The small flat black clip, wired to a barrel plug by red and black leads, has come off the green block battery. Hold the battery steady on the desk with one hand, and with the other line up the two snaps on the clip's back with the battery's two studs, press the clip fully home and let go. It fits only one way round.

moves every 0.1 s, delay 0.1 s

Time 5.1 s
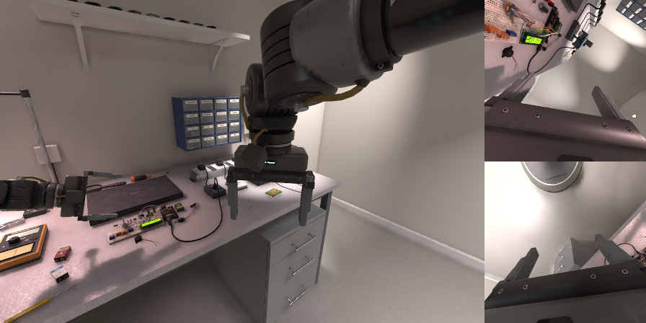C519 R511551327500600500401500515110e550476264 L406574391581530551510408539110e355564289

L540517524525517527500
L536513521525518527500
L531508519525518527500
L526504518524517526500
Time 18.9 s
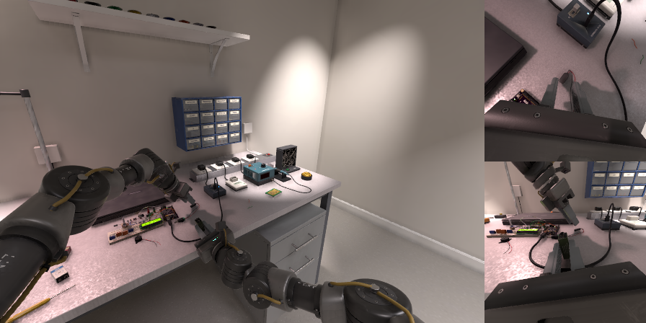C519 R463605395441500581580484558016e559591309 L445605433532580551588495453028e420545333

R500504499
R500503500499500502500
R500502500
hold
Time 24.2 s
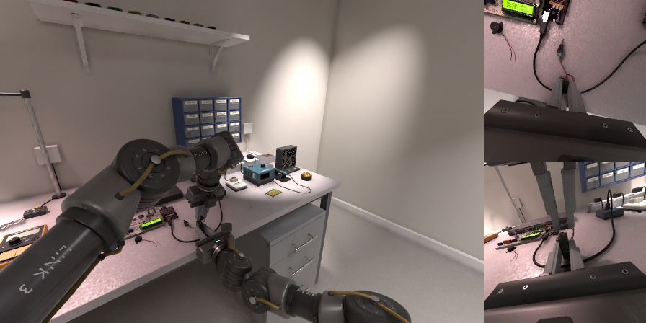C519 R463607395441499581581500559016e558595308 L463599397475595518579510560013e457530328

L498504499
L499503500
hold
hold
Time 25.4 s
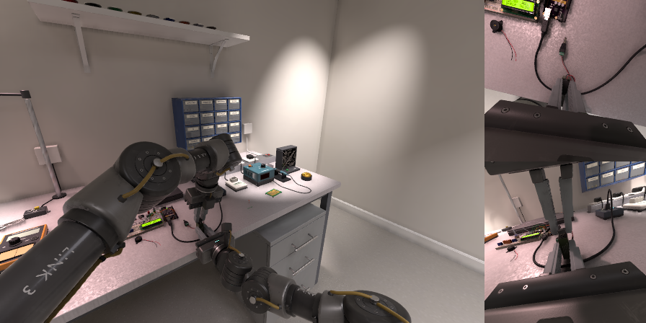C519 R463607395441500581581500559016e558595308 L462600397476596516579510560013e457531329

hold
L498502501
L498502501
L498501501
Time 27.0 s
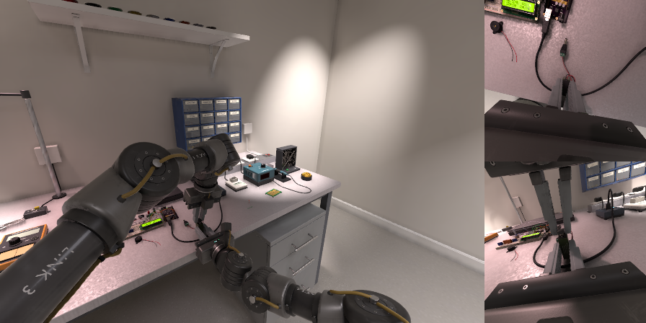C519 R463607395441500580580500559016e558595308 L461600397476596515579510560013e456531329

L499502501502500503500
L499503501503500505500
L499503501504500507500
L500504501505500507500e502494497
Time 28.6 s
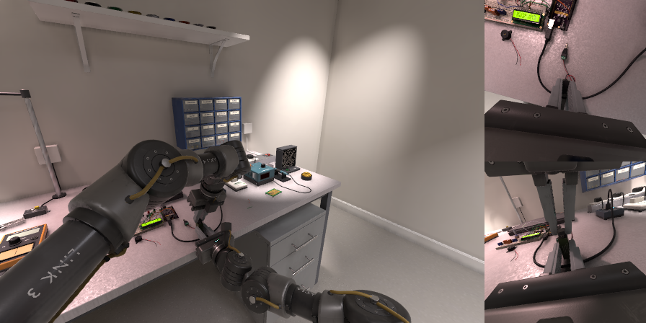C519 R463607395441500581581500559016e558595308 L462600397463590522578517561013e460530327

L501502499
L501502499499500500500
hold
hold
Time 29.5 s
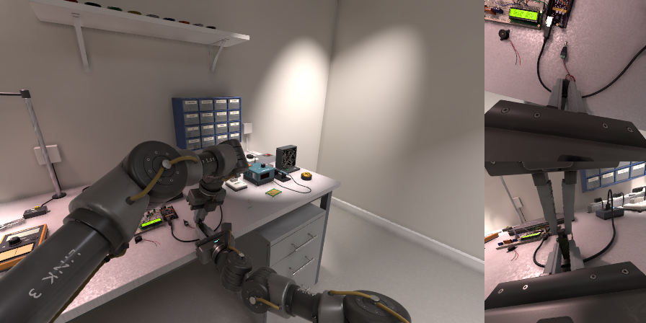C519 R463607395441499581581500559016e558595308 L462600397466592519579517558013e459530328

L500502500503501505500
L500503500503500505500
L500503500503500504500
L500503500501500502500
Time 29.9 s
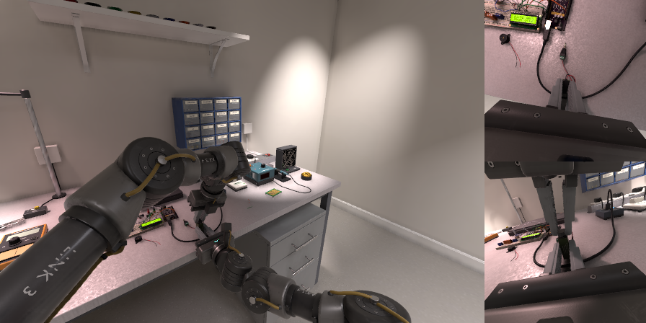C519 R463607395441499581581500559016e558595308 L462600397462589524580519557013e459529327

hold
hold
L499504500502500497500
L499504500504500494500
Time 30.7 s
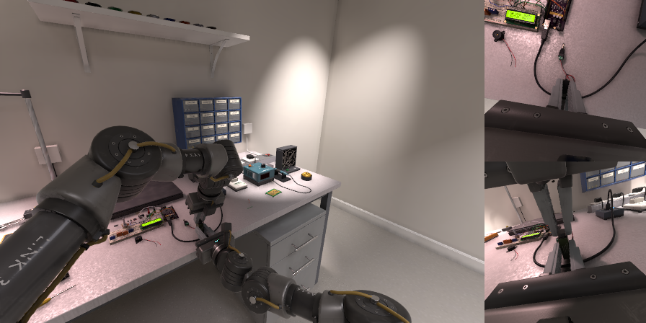C518 R463607395441500581581500559016e558595308 L462600397467589531581510558012e448524328

L499507500
hold
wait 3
L499504500
L499500500
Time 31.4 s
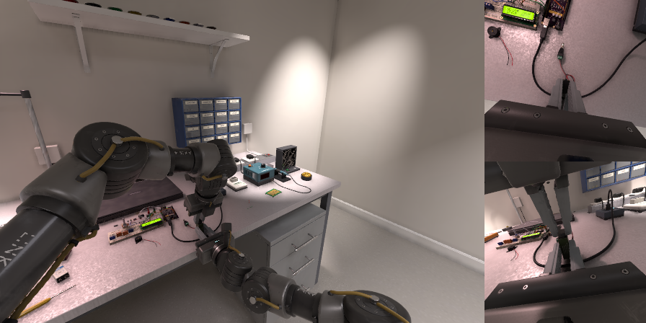C518 R463607395441499580580500559016e558595308 L462601397471589534581503559012e444523328

L499498500
L499497500
hold
hold
hold
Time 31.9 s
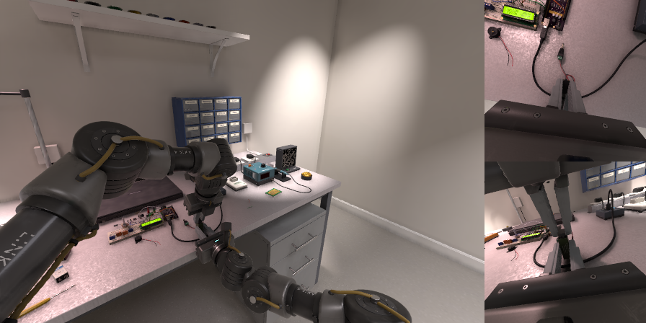C519 R463607395440500580580500560016e558595308 L462600396471590534581504559012e444523328

L500500500
hold
hold
hold
L500500500
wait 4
L500500500500500500510
hold
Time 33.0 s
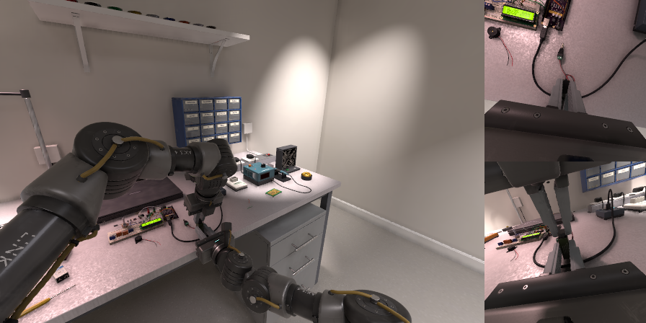C519 R463607395441500580580500559016e558595308 L462600397471590534581504559012e445523328

hold
hold
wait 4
L500497500500500500540
L499491500500500500540
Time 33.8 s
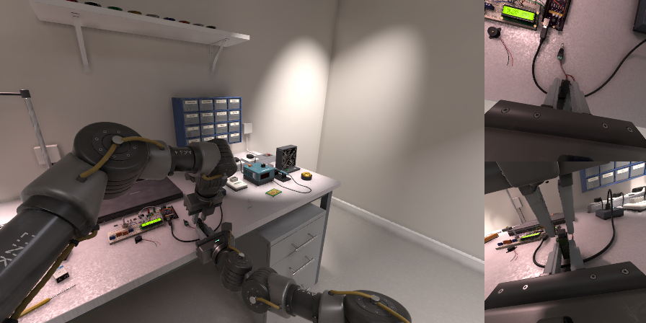C519 R463607395441500581581500559016e558595308 L462600397471590534581504559022e445523328

R500500500 L497487503501500500539
R500497500 L493486508502500499500
R500494500504500494500 L491488511503500499500
R500493500512500484500 L491491511504500499500
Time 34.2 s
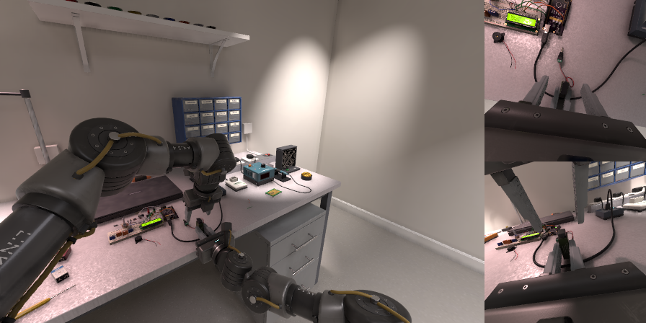C519 R463607395441500581581500559016e558595308 L461597397471589534581503559063e444521327

R500493499518500476500 L494495507
R500495499521500472500
R500495500521500472500
R500496500521500471500
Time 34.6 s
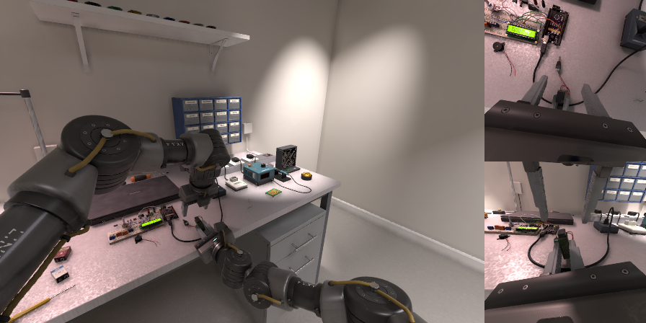C519 R463604395441500581576466556016e559588310 L458594401472588538581500559066e442520327

R500497500520500471500
R500498500520500472500
R500499500521500472500 L500500500
R500500500521500472500
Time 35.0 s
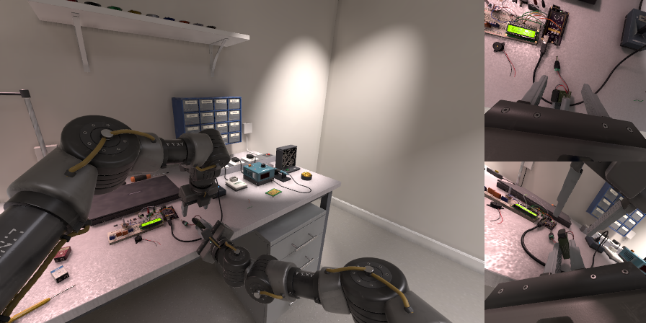C519 R463603395441500581554426540016e558580313 L458594401472588538581500559066e442520327

R500500500521500472500
R500500500520500472500
R500500500518500474500 L501501499
R500499500515500480500 L502505497
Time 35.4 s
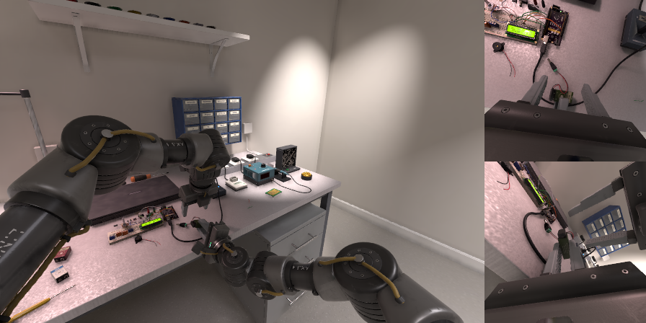C519 R463603395441499581525405518016e555572314 L458594401472588538581500559066e442520327

R500499500510500487500 L504510494
L506514491
R500500500 L507516491
R500500499500500500500 L506516492
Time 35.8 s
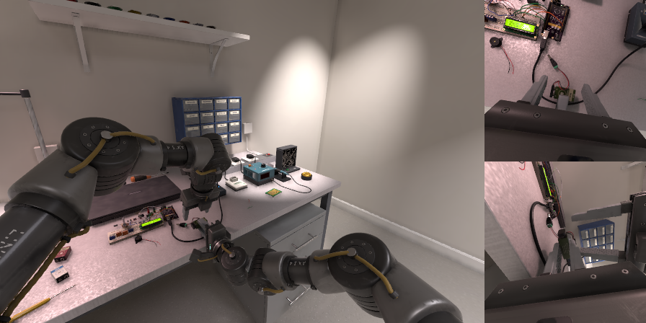C519 R463603395441500580501400500016e552568314 L459597399473588538581500559066e441521327

L505514494
L503512495
R500499500 L502506497500500500480
R500497500 L501501498
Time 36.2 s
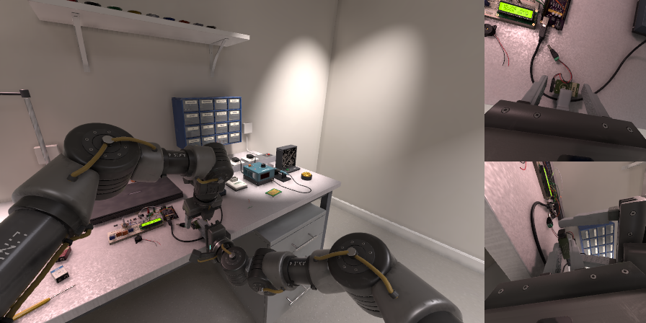C519 R463603395441500581500400500016e552568314 L461603397473588538581500559066e441524328

R500496500 L500497499
R500495500 L500496500
R500495500 L500495500
R500495500 L500495500
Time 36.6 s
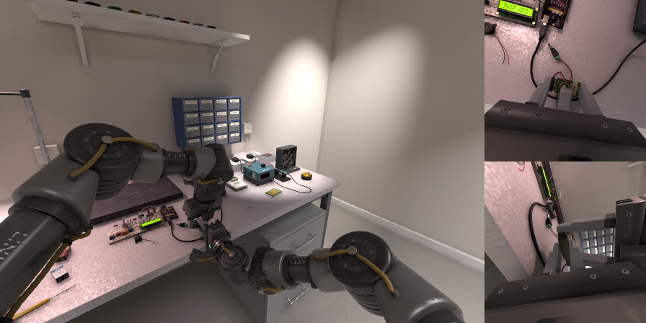C519 R463602395441500580500400500016e553567314 L462603396473588538581500559052e441524328

R500496500 L500497500500500500505
hold
L500500500
hold
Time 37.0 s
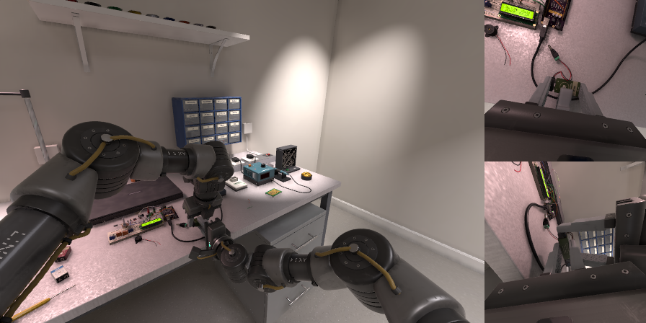C519 R463601395441500580500400500016e553566314 L462601396473588538581500559052e441523328

hold
L500500499
hold
hold
R500499500500500500514
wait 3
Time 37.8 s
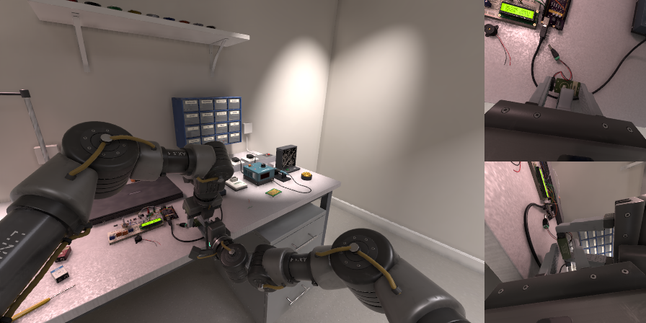C519 R463601395441500580500400500030e553566314 L462602396473588538581500559052e441523328

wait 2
R502500498 L497499504
R505500494 L491499512
R509499489 L489500522500507500500
R512499484 L490500530500518500500
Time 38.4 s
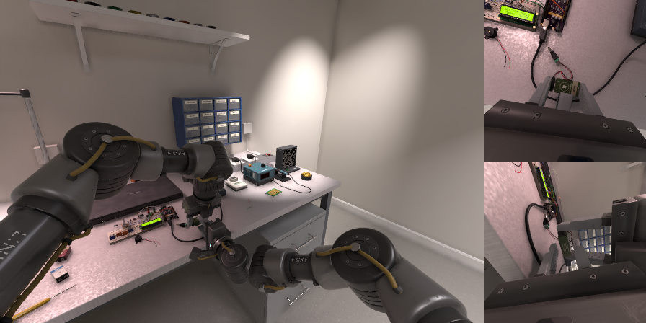C519 R464601394441500580500400500030e554566315 L460601398473589538581500559052e441524328

R514498481 L494500533501527500500e480508504
R515498480 L496500533501531500500e475513505
R514498480 L497501533501533500500e477515505
R514498480 L498500532501533499500e483514505
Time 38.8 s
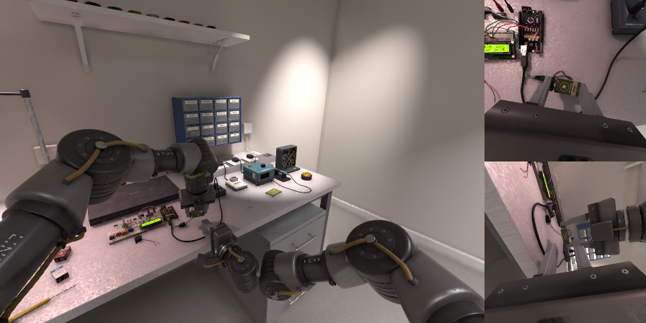C519 R469600387441500581500400500030e561562315 L457602410485589544595501532052e435527330

R513499481 L494501529501533500500e483517504
R511499485 L487501524501533500500e481518504
R507499491 L480504519501532501500e481517503
L475504516501532501500e487517503
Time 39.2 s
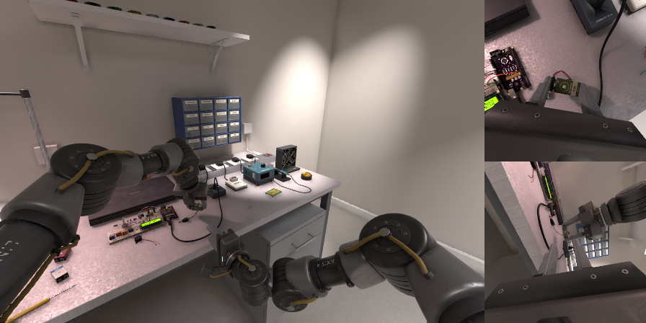C519 R474600380441500581500400500030e566559315 L454602421505588546599501487052e428534331

L475505514501531501500e498520504
L477505512501528501500
L481507510501522501500
L484513506501513501500
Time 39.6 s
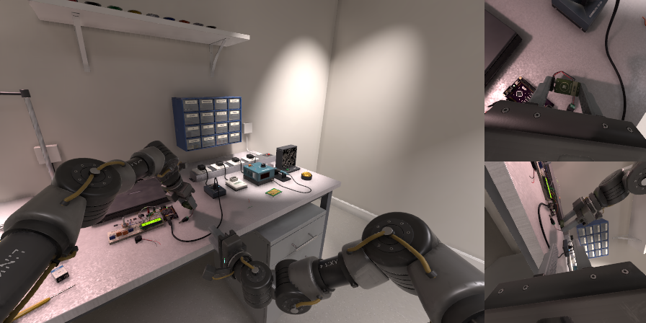C519 R475600379441500581500400500030e567558315 L445604427523588541586502448052e427541333

L488515503501506501500
L493513502
L496509501500500500500
L499505500
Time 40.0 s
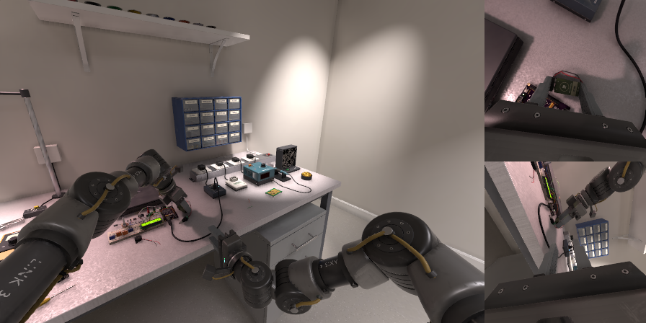C519 R475600379441500580500400500030e567558315 L440609429527588539578504438052e428548334

L500503500
hold
hold
L500501500500500500512
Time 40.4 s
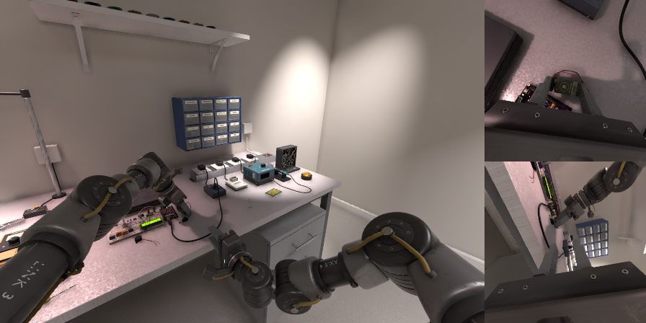C519 R475600379441500580500400500030e567558315 L440611429527588539579503438052e428550334

hold
hold
hold
L500499499
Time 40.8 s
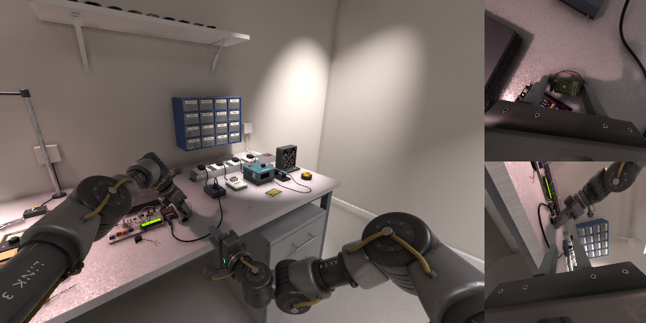C519 R475600379441500580500400500030e567558315 L440611429527588539579503438064e428550334

L498495497
L496489495
L494480492
L493474489
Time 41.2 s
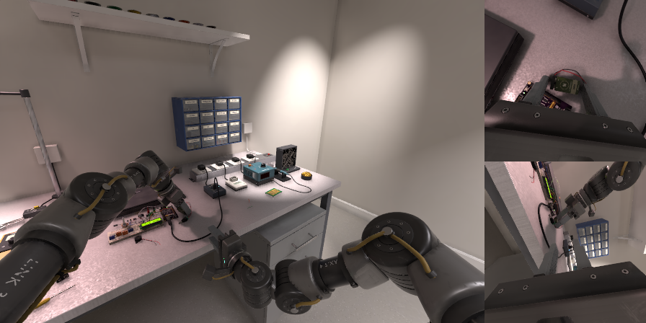C519 R475600379441500580500400500030e567558315 L439610428527588539579503438064e426547334

L492471487
L492472487
L493477489
L495483492
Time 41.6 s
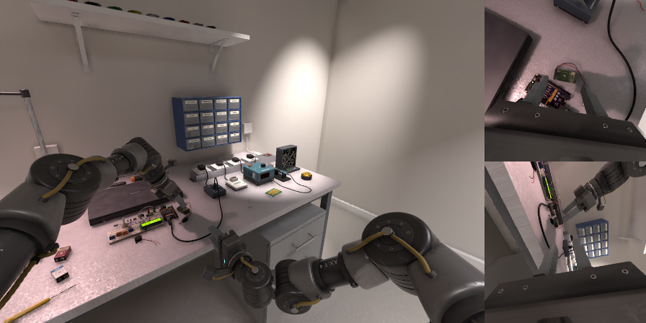C519 R475600379441500580500400500030e567558315 L436600424527588539579504438064e417536331

L498491496e499496499
hold
hold
hold
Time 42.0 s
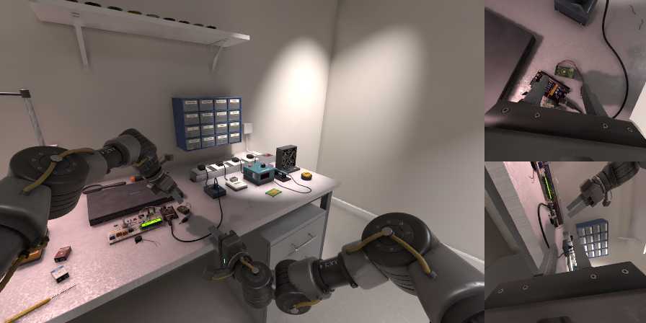C519 R475600379441500580500400500030e567558315 L435594422527588539579503438064e415533329

hold
hold
hold
hold
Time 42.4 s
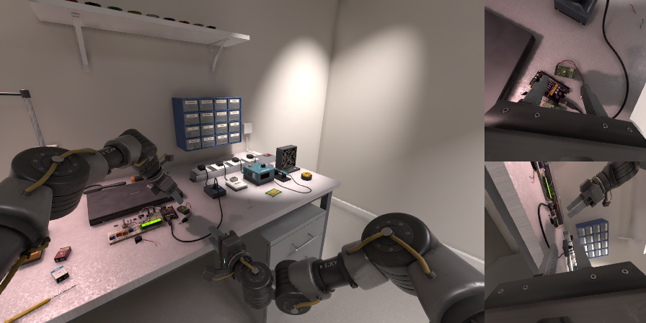C519 R475600379441500580500400500030e567559315 L435595422527588539579503438064e415534329

hold
hold
hold
hold
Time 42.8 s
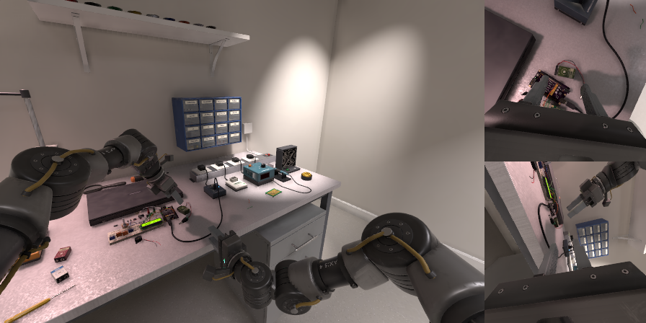C519 R475600379441500580500400500030e567559315 L435595422527588539579503438064e415534329

done
